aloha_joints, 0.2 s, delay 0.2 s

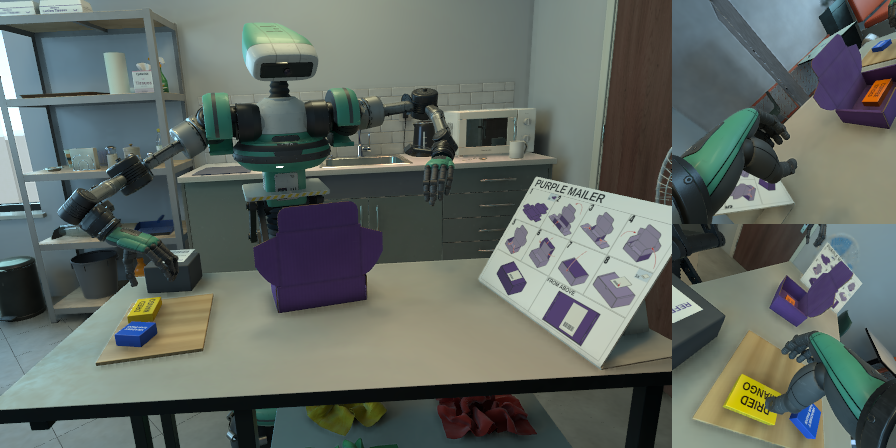R joints 36 59 -27 69 106 -87 -89, 468 -389 96, 2 11 -99, 13 99 12, 74, tips 15 2 124, 21 91 125, 4 91 125, -13 92 121, -27 93 107. L joints 48 101 -63 119 146 -16 -63, 459 322 210, 34 -25 -91, -75 51 -42, 32, tips 15 -24 124, 21 -70 125, 4 -70 125, -12 -71 121, -28 -73 109. Torso joints 284. Base. Camera 1509 -209 456, -94 24 -25, 26 97 -5
[0.845, 1.766, -1.093, 2.070, 2.540, -0.278, -1.099, 0.33, 0.015, -0.024, 0.124, 0.021, -0.070, 0.125, 0.004, -0.070, 0.125, -0.012, -0.071, 0.121, -0.028, -0.073, 0.109, 0.634, 1.023, -0.463, 1.212, 1.847, -1.522, -1.556, 0.77, 0.015, 0.002, 0.124, 0.021, 0.091, 0.125, 0.004, 0.091, 0.125, -0.013, 0.092, 0.121, -0.027, 0.093, 0.107, 0.284, 0.000, 0.000, 0.000]

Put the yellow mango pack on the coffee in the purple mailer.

[0.847, 1.767, -1.095, 2.071, 2.542, -0.279, -1.101, 0.33, 0.015, -0.023, 0.124, 0.021, -0.070, 0.125, 0.004, -0.070, 0.125, -0.012, -0.071, 0.121, -0.028, -0.073, 0.109, 0.762, 0.970, -0.508, 1.018, 1.789, -1.685, -1.731, 0.78, 0.015, 0.002, 0.124, 0.021, 0.091, 0.125, 0.004, 0.092, 0.125, -0.013, 0.092, 0.121, -0.028, 0.094, 0.107, 0.284, 0.000, 0.000, 0.000]
